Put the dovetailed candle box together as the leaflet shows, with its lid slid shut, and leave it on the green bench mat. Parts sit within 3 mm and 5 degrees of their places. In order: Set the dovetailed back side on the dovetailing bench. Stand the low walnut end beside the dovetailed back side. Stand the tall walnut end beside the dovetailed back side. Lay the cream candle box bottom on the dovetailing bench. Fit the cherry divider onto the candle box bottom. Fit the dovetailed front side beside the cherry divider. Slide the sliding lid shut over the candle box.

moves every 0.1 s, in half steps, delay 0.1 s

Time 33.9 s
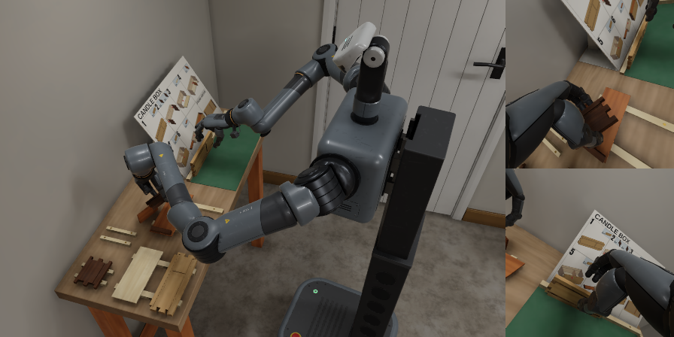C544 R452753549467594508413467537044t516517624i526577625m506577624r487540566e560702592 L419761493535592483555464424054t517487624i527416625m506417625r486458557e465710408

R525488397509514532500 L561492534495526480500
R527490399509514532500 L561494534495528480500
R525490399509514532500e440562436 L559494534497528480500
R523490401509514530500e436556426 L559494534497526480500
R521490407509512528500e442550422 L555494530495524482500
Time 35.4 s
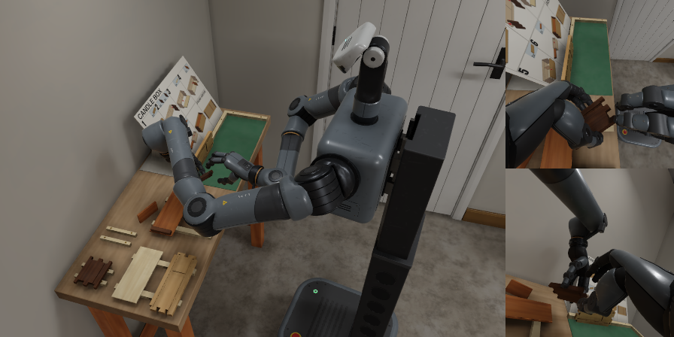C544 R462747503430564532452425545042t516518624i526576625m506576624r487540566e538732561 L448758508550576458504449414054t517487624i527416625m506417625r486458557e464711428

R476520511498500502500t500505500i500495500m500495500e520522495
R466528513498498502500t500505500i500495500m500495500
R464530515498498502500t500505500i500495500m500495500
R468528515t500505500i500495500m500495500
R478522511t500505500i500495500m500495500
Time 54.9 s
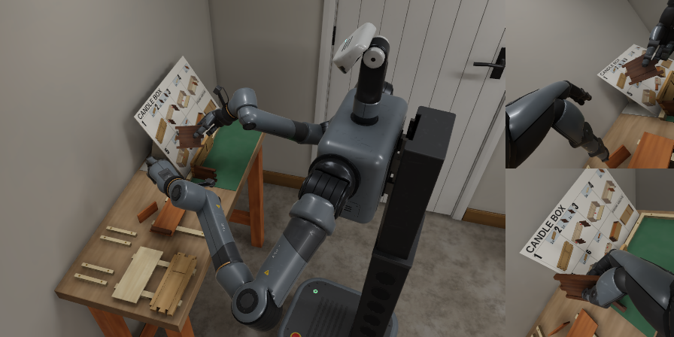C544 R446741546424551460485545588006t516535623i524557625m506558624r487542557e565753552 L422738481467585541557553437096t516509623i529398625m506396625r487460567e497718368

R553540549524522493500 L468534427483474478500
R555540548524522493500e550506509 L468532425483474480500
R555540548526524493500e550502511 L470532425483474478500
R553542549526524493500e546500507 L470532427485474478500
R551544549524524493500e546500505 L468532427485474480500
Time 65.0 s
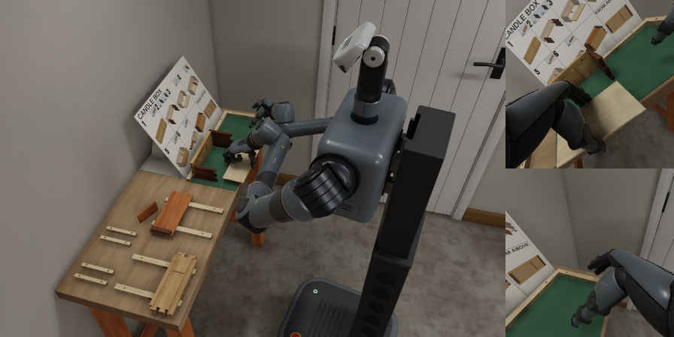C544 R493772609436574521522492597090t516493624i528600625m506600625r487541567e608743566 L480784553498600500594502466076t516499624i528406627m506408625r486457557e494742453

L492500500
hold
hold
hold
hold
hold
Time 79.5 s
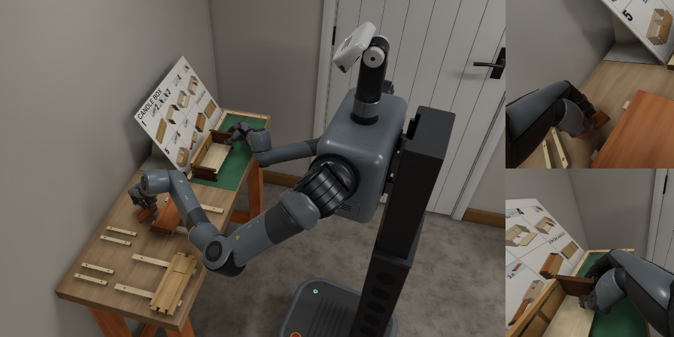C544 R466776581426564523527497596028t517524623i525567625m506569624r487540567e582755553 L403780498500600500576500435002t517463624i524444625m506445625r487459558e476730410

R492506502t500504500i500495500m500496500
Rt500504500i500495500m500496500
R500500500t500504500i500495500m500496500
Rt500504500i500495500m500496500
Rt500504500i500495500m500496500
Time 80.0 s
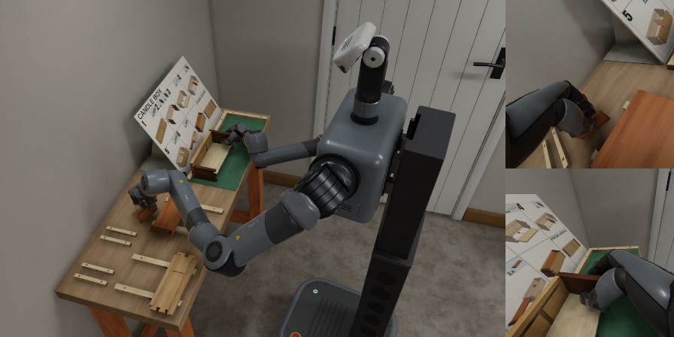C544 R464777581426564523528497596016t517529623i525560625m506563624r487540567e581755553 L403780498500600500576500435002t517463624i524444625m506445625r487459558e476730410

Rt500504500i500500499m500496500
Rt500504500i500501499m500496500
Rt500499500m500496500
Ri500501500m500496500
Rt500507498i500498500m500498499r500500499
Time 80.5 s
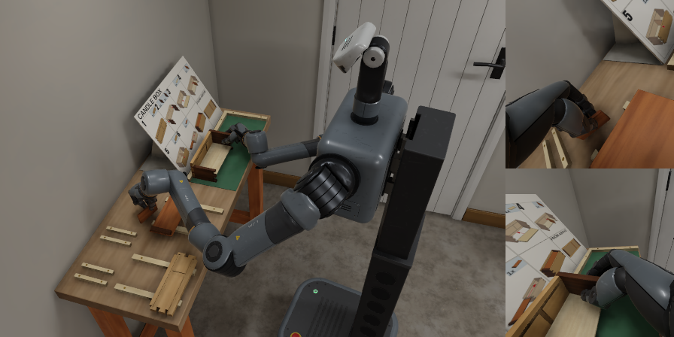C544 R465777581426564523528497596010t517532624i525559624m506557625r487540567e581755553 L403780498500600500576500435002t517463624i524444625m506445625r487459558e476730410

Rt501515496i500494498m500495497r500500497
Rt502520493i499491497m500492495
Rt502518494r500500497
Rm500491496r500500497
Ri499492497r500500497
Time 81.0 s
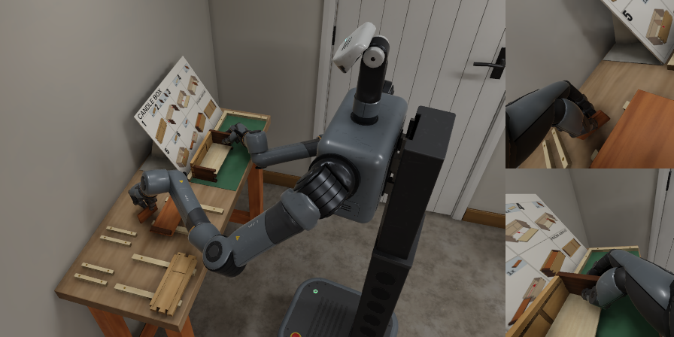C544 R464777581426564523528497596006t517535623i525558624m506557624r487540563e581755553 L403780498500600500576500435002t517463624i524444625m506445625r487459558e476730410

R500500502500498500500r500500497
R500500502500494500500
R500500504500494500500r500500497
R498500504500494500500
hold
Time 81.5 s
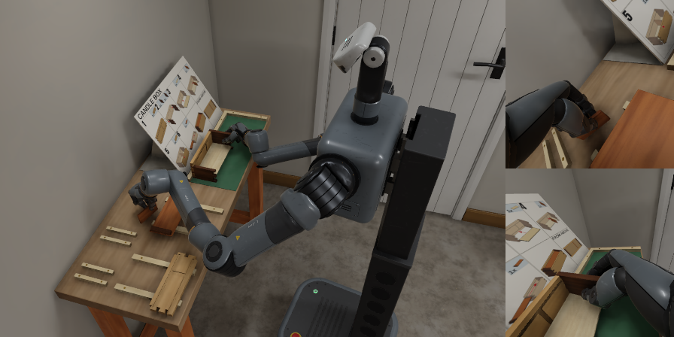C544 R464777582426564520524497597006t517535623i525558624m506557624r487540559e582755554 L403780498500600500576500435002t517463624i524444625m506445625r487459558e476730410

Rr500501499
hold
hold
Rr500501499
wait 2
Rt501509498i500496499m500496498
Rt501500500i500499500m500499500
Rt500499500i500501500m500501500
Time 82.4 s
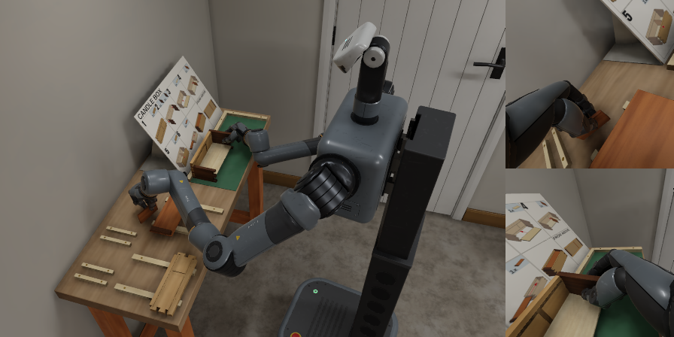C544 R464777582425564520523497597007t517535623i525558624m506557624r487542557e583754555 L403780498500600500576500435002t517463624i524444625m506445625r487459558e476730410

Rt500499500i500502500m500502500
Rt500499500i500503500m500503500
R500500500t500498500i500503500m500503500
Rt500491500i501508500m500509500r500499504
Rt500486500i501514500m500514500r500498506
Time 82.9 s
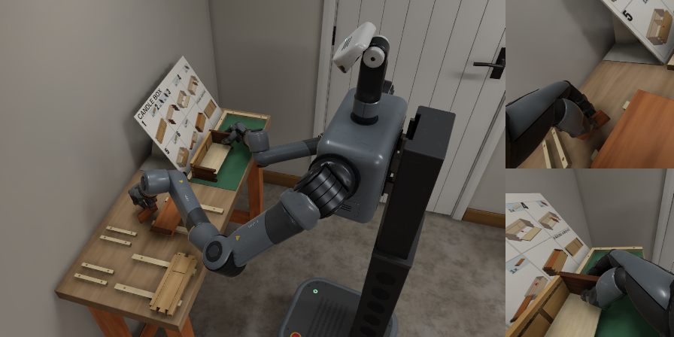C544 R464777582425564519523497597012t517532624i525561624m506560624r487542557e583754555 L403780498500600500576500435002t517463624i524444625m506445625r487459558e476730410

Rt500483500i502517500m500518500r500498506
Rt500482500i502518500m500518500r500499506
Rt500482500i502518500m500518500r500500504
Rt500482500i502518500m500517500
Rt500485500m500515500
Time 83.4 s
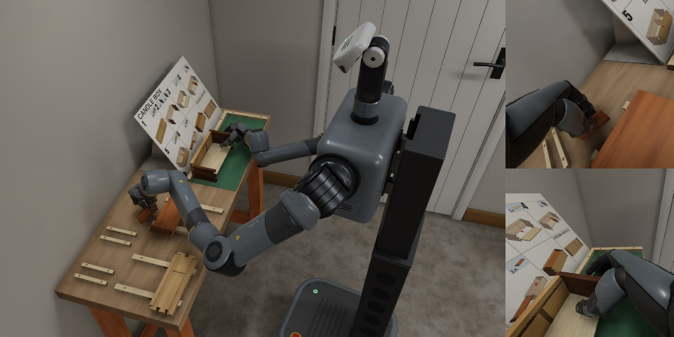C544 R464777582425564519523497597061t517508624i527586625m506586625r487540566e583754555 L403780498500600500576500435002t517463624i524444625m506445625r487459558e476730410

Ri501507500m500509500
hold
hold
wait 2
R506496498
R514488496
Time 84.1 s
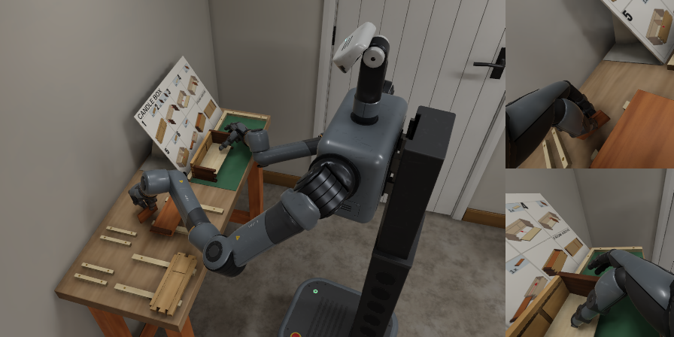C544 R464777582425564519523497597090t517493624i528600625m506600625r487540566e583754555 L403780498500600500576500435002t517463624i524444625m506445625r487459558e476730410

R528476493
R546460489e540496505
R555456474500500498500e546496503
R555462456500500496500e538500493
R534486439502500492500
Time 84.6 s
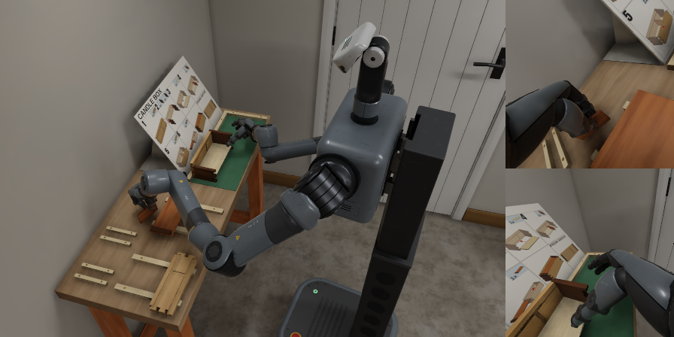C544 R474769578426564519523497597090t517493624i528600625m506600625r487540566e591754555 L403780498500600500576500435002t517463624i524444625m506445625r487459558e476730410

R504520424502500486500
R482542418502500484500 L498500500
R472548423502500484500e451516467
R468546441500500488500e451510475
R463540469500500492500
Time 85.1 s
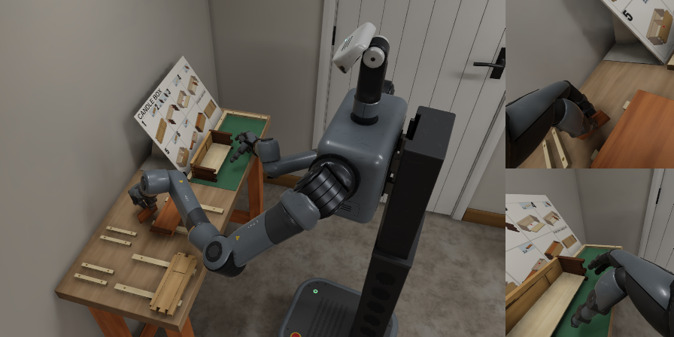C544 R474776557435573520522493597090t517493624i528600625m506600625r487540566e584758546 L402780498500600500576500435002t517463624i524444625m506445625r487459558e476730410

R464532491
R470522501
R482512505
R492504502 Li500505498m500503499r500499499
hold
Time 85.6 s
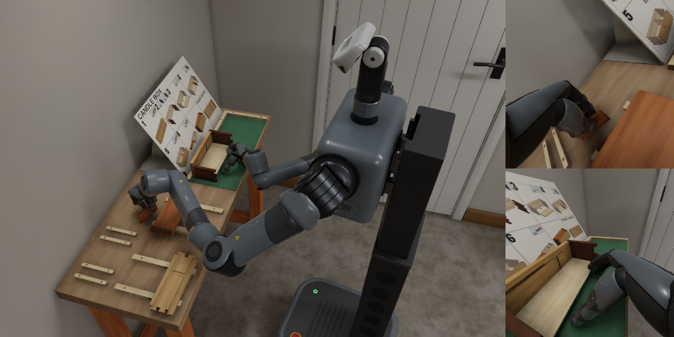C544 R467783555437575521522492597090t517493624i528600625m506600625r487540566e577758544 L402780498500600500576500435002t517463624i524444625m506445625r487459558e476730410

hold
hold
hold
R498502502500498500500
R496502502500498502500
R494502504500498504500
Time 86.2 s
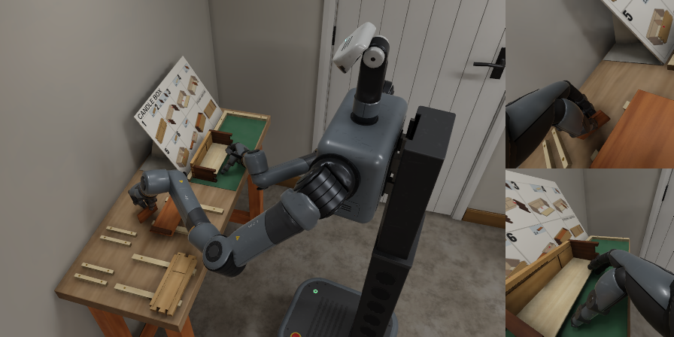C544 R466783556436574520522493597090t517493624i528600625m506600625r487540566e577758544 L403780498500600500576500435002t517463624i524444625m506445625r487458557e476730410

R492502502
R490500502
R492498502
R492500502
R492500502
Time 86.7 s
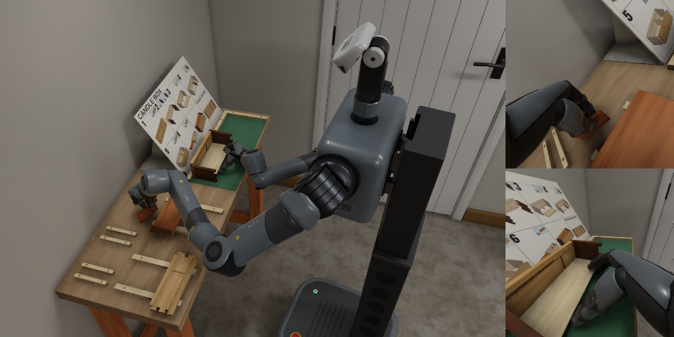C544 R464783556435573520521493597090t517493624i528600625m506600625r487540566e576758544 L403780498500600500576500435002t517463624i524444625m506445625r487458557e476730410

R500500500
hold
hold
hold
hold
hold
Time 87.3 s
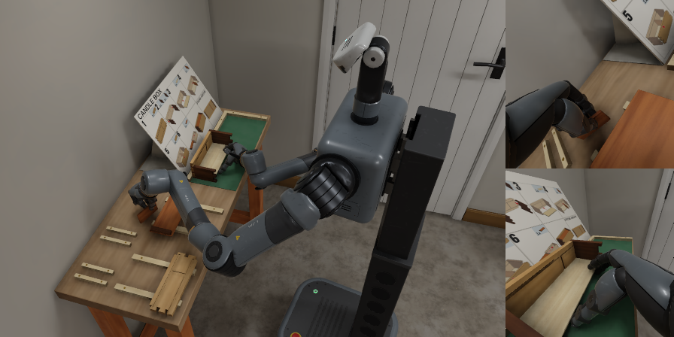C544 R464783556435573520521493597091t517493624i528600625m506600625r487540566e576758544 L403780498500600500576500435002t517463624i524444625m506445625r487458557e476730410

R512498498t500501500i500498500m500499500 L500486500
R528494497t500506500i499493500m500493500 L500468500
R552490505500500498500t500511500i499488500m500488500 L504438504500502500500
R571486518t500511500i499488500m500488500 L514418512500508500500
R569484548t500510500i499488500m500488500e571488530 L535428531500520500500
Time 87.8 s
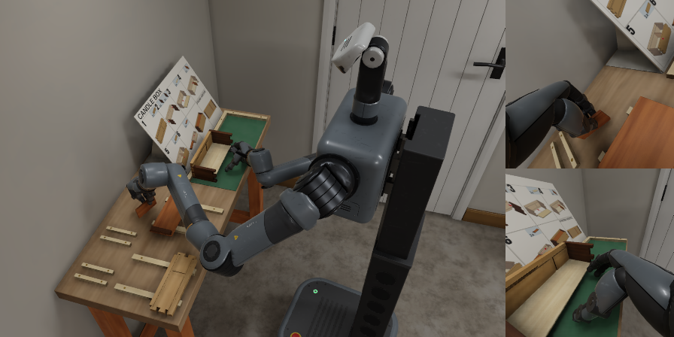C544 R472782557436574519521493598072t517502624i527589625m506591625r487540566e582759545 L403770498500600500576500434002t517463624i524444625m506445625r487458557e474728409

R558486576t500510500i499489500m500488500e563480540 L551452551502530500500
R548488585t500510500i500495500m500495500e557476538 L558474560502536500500
R540490577i500497500m500495500e551476533 L560486562500538500500
R530492555t500504499i500496499m500496499e535480523 L562492560500538500500
R519494531t500499500i500499500m500498500 L562492560502538500500
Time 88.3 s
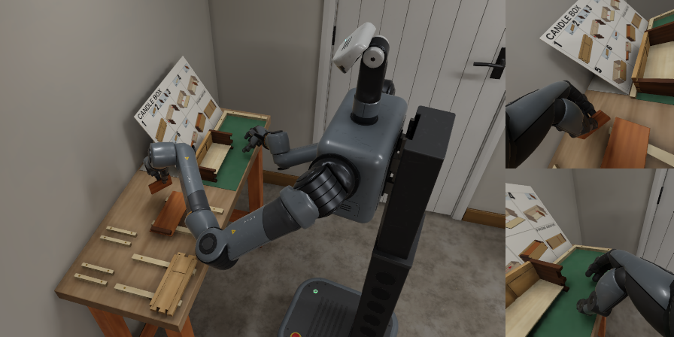C544 R487778577435574519521493598045t517516624i526577624m506577624r487540566e601752555 L419760515499600501549501413002t517463624i524444625m506445625r487458557e471725413

R510496516502502500500t500501500i500499500m500499500 L562492560502538500500
Ri500501500 L562494560502538498500
L560492560502538498500
L560492560502538500500
Rm500501500 L562492558502538500500
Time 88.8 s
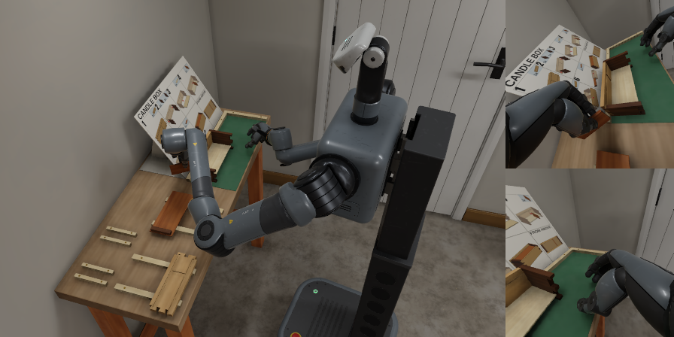C544 R488778579436574520522492597044t517516624i526577624m506576624r487540566e602752555 L436758531500600502515502401002t517463624i524444625m506445625r487458557e470724423

L562492558502538500500
L562492560502538500500
L562492562502538500500
L562496566502538500500
L560506572502534500500
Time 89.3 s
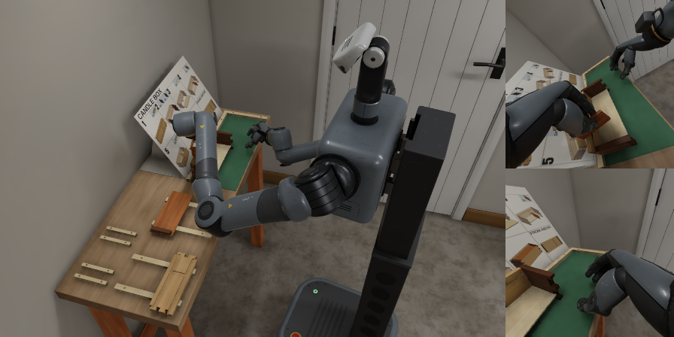C544 R488778579436574520522492597044t517517624i526577624m506577624r487540566e602752555 L452756547501600504482504402002t517463624i524444625m506445625r487458557e469722435

L546524581502524500500
R500500500 L530544581500512500500
L518558560500504500500
L507560532
L498550510
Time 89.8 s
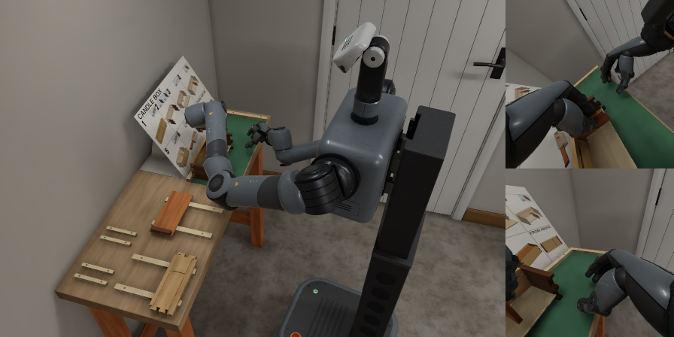C544 R488778579436574520522492597044t517517624i526577624m506577624r487540566e602752555 L461767566502600503466504406002t517463624i524444625m506445625r487458557e475719456

L498536500
L498520498
hold
hold
hold
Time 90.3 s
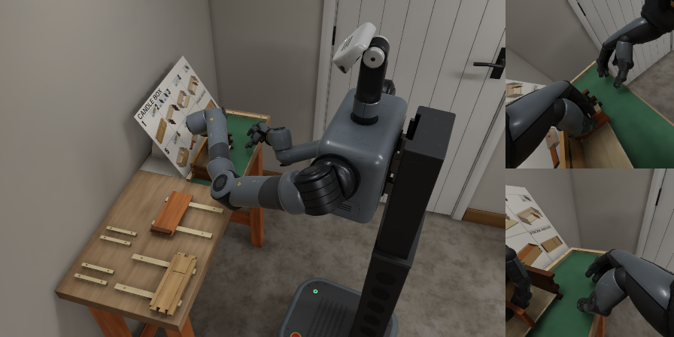C544 R488778579436574520522492597044t517517624i526577624m506577624r487540566e602752555 L461773566501600504467504406002t517463624i524444625m506445625r487458557e478721458

hold
hold
L500502498502500502500
L498504498504502502500
L496504498504502502500
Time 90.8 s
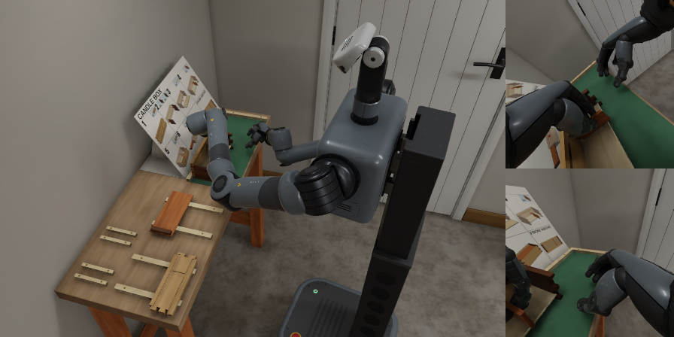C544 R488778579436574520522492597044t517517624i526577624m506577624r487540566e602752555 L461774566500600505466505406002t517463624i524444625m506445625r487458557e478722457

L494504498504500502500
L494504498504500502500
L492502500
L492500502
L496500502
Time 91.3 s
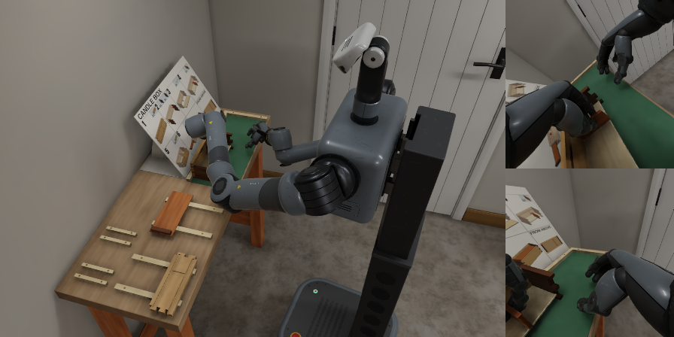C544 R488778579436574520522492597044t517517624i526577624m506577624r487540566e602752555 L459775566499600508466507406002t517463624i524444625m506445625r487458557e478723457

L498502500
hold
L500500500
hold
Lt500493498m500504497
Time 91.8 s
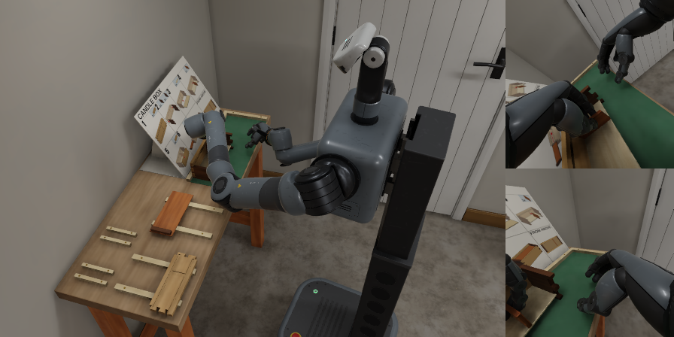C544 R488778579436574520522492597044t517517624i526577624m506577624r487540566e602752555 L459775566499600508466507406002t517463624i524444625m506445625r487458557e478722457

hold
hold
R500498498502498498500 Lt500497499i500502499m500502499
R498494498504494498500 Lt501500500i500499500m500500501
R496490496508492500500 Lt500501500m500499501
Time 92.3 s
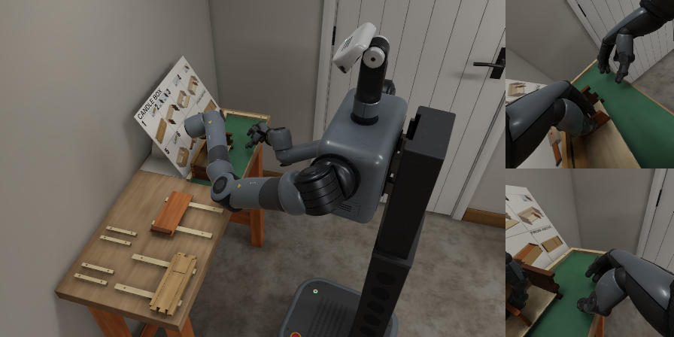C544 R488777579436574520520491598044t517517624i526577624m506577624r487540566e602751556 L459775566499600508466507406003t517464624i524443625m506444625r487458557e478722457

R496488494510490498500 L500498500t500501500i500498500m500498500
R496486494514488498500 L500486500t500502500i500498500m500498500
R496482492516484498500 L500468498t500503500i500497500m500497500
R496480490518482495500 L500442496500498500500t500508500i501492500m500492500r500501503e480478487
R494480490518482495500 L498422488500496500500t500512500i501488500m500487500r500501505
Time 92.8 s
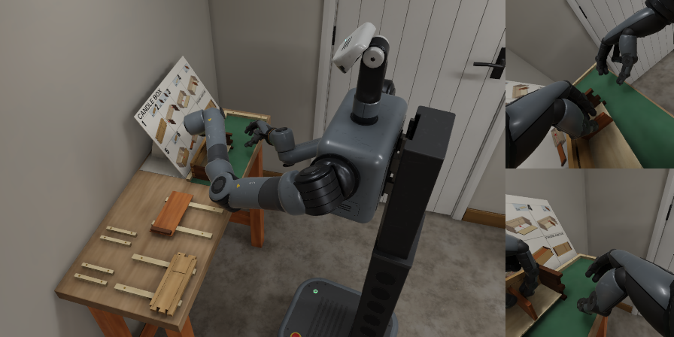C544 R487773577435573522506477597044t517517624i526577624m506577624r487540566e604749560 L458768566499600508466507406012t517468624i525439625m506439625r487458558e476720456

R494478492518482497500 L491428456500486500500t500515500i501485500m500484500r500501505
R494478490518482497500 L486450422498474500500t500517499i502483500m500483499r500501505
R494478488518482497500e505480526 L483476400498466498500t500518499i502483500m500483499r500501504
R492478490520482497500 L481494392500464498500t500518500i502483500m500483500
R494480492518482495500 L479504393500464498500t500518500i502483500m500483500r500500502
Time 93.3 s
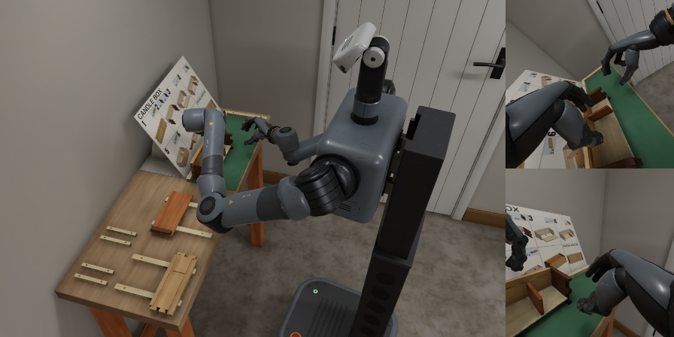C544 R485767575434571523491462592044t517517624i526577624m506577624r487540566e605745565 L455756548498600507486507401059t517491624i527415625m506415624r487460565e470722438

R494480492518480495500 L481504392498462498500t500514500i501487500m500486500
R494480492518482497500 L483504392498462498500
R494478492518482497500 L481504390498464498500
R494478490518482495500 L479504391498464498500
R494480490518482495500 L479504393498462498500
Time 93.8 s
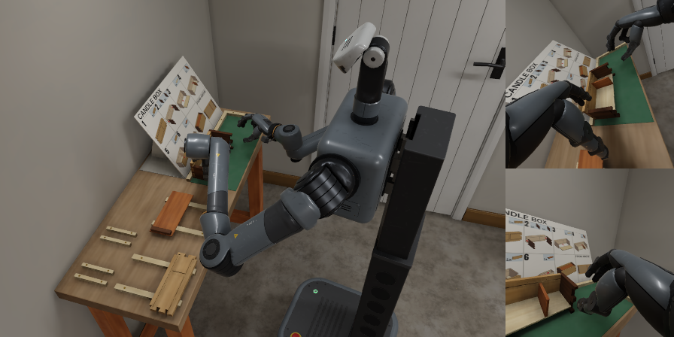C544 R483761572432570524472446579044t517517624i526577624m506577624r487540566e607738571 L449757516497600506524507403092t516508623i529399625m506399625r487460567e476728404

R494480490518482497500e503472526 L481504392498462498500
R496480492518482497500 L481504392498464498500
R494478492518480497500 L481504392498464498500
R494478492518480497500 L481504392498462498500
R494478492518482495500 L479502391498462498500
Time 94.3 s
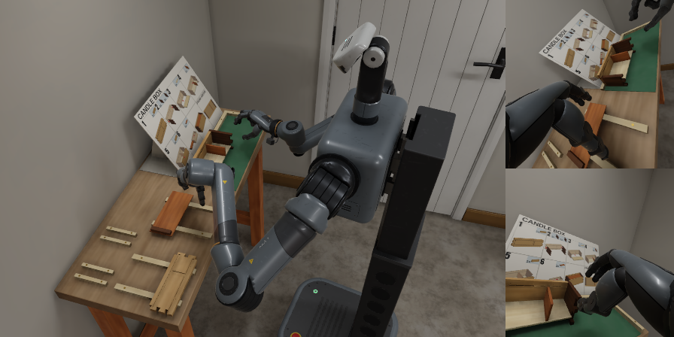C544 R481755570430567524458434562044t517517624i526577624m506577624r487540566e607731578 L444757487497600504557505418092t516508623i529399625m506399625r487460567e488725380

R494480492518482495500 L479502391498464498500
R494480492518482497500 L481504392498464498500
R494478492518482497500 L481504394498462498500
R494478492518482497500 L479502393498462498500
R494480492518482495500 L479504391498462498500
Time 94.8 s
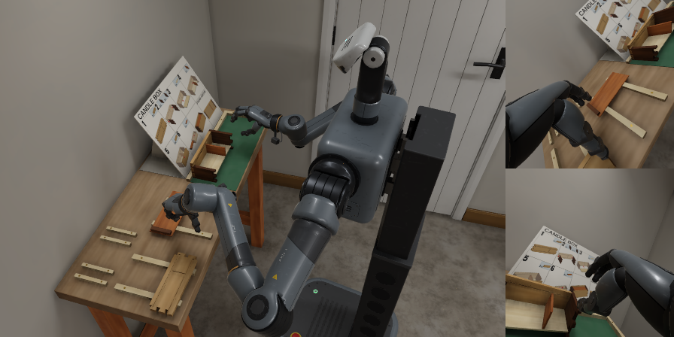C544 R479749567428566524447427542044t517517624i526577624m506577624r487540566e608723582 L439758457497600503582504442092t516508623i529399625m506399625r487460567e505717363

R494480490518482495500 L481508392498464498500
R494480492518482497500e497466518 L481514396498464500500
R496484494514486498500 L483532410498470500500
R498488496510490498500 L486550430498476498500
R496492496508492498500 L491552460498486498500
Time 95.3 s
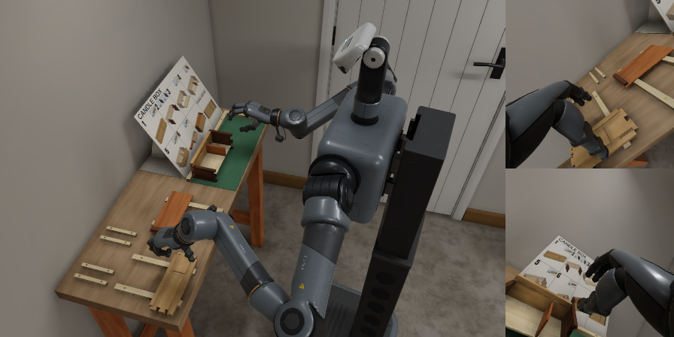C544 R478745565427564523440424523044t517517624i526577624m506577624r487540566e607716586 L434764432498600501595502469092t516508623i529399625m506399625r487460567e520717357

R496494496506494498500 L496540486
L500520498
hold
hold
L500500500
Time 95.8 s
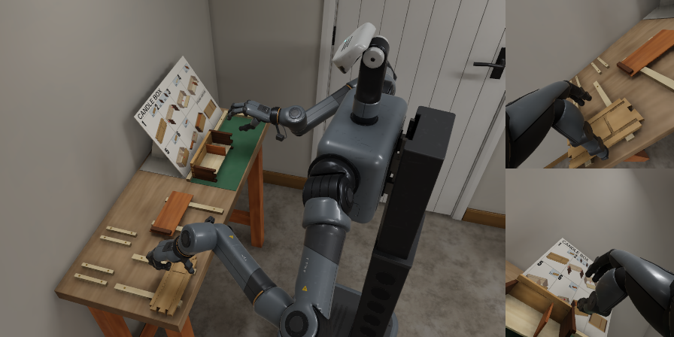C544 R478744565427565523438424519044t517517624i526577624m506577624r487540566e607715587 L434769430498600501596502470092t516508623i529399625m506399625r487460567e521719357

hold
hold
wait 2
L500508500
L500520500
L500536500
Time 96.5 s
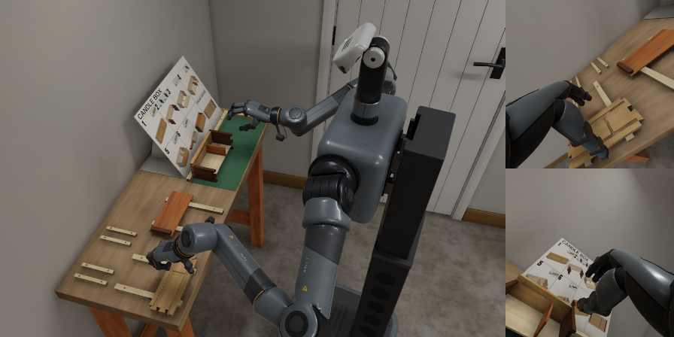C544 R478744565427565523438424519044t517517624i526577624m506577624r487540566e607715587 L434771430498600501596502470092t516508623i529399625m506399625r487460567e522720358

L500550500
L500550500
L500542498
L500532500
L500522500
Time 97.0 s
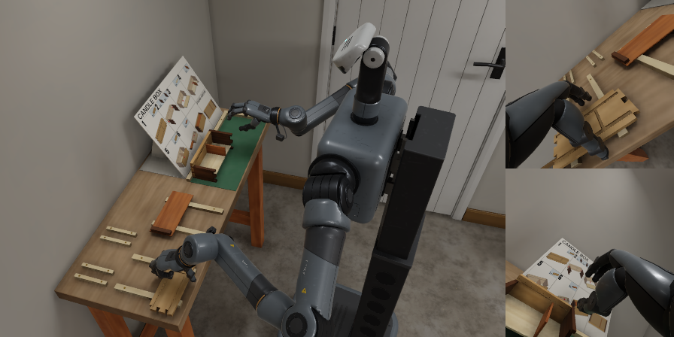C544 R478744565427565523438424519044t517517624i526577624m506577624r487540566e607715587 L434783430499600501596502470092t516508623i529399625m506399625r487460567e523726360

L500512500
hold
hold
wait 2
Lt500495500i500504500m500505500
hold
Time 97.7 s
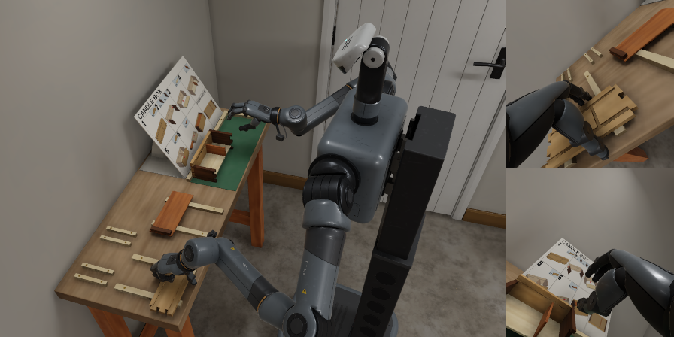C544 R478744565427565523438424519044t517517624i526577624m506577624r487540566e607715587 L434785430498600501596502470089t517506624i528401625m506400625r487460567e523726361

Lt500496500i500503500m500505500
Lt500496500i500503500m500505500
Lt500496500i500503500m500505500
Lt500496500i500503500m500505500
Lt500496500i500503500m500505500
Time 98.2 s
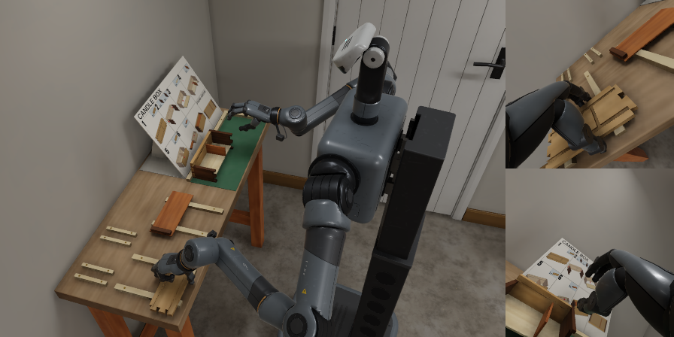C544 R478744565427565523438424519044t517517624i526577624m506577624r487540566e607715587 L434785430498600501596502470076t517499624i528406625m506408625r487460567e523726361

Lt500501500i500503500m500501500
Li500503500
Li500503500m500499500
Li500503500
Lt500492501i500502500m500504500
Lt501477500i499508500m500511499r500500497
Lt502464497i499515500m500517498
